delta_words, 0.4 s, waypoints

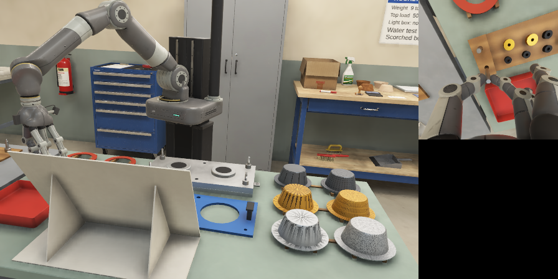R -574 446 1094, 4 100 -2, 87 -4 -50, 6, tips 0 -16 175, 30 96 176, 0 13 178, -30 96 176. Base. Camera 549, 1 32 95, 100 -4 0

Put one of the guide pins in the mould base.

R right 50 up 20 away 10 tipaway 0 close 6t500513494i500500500m500479490r500500500
